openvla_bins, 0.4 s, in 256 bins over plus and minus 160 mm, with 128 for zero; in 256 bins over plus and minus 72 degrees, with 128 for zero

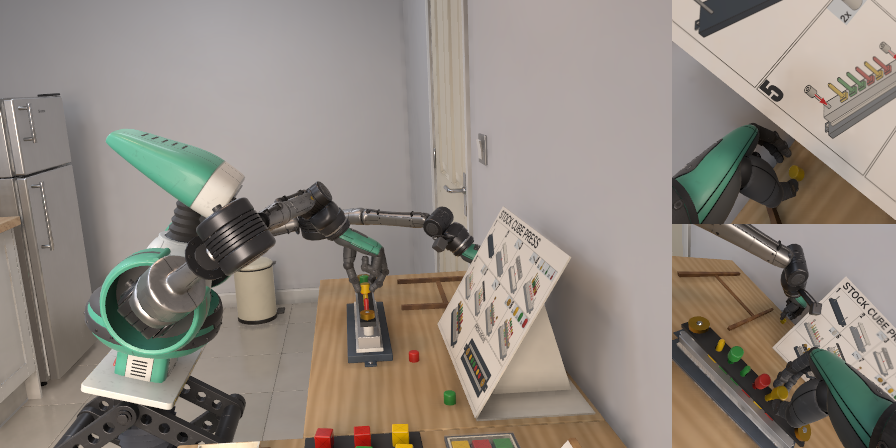R 63 130 1382, 6 98 21, 98 -10 18, 13, tips 14 30 125, 24 57 127, 6 59 125, -10 43 56, -22 42 51. L 368 174 1495, 20 96 21, -92 11 38, 31, tips 15 -24 125, 24 -70 126, 6 -70 125, -10 -41 66, -22 -39 60. Base. Camera 544, -7 -98 -21

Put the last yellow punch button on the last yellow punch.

129 135 130 127 128 128 0 128 128 128 128 128 128 128 128 128 128 128 128 128 128 128 129 141 131 127 128 128 84 128 128 128 128 128 128 128 128 128 128 128 128 128 128 128 128 128 128
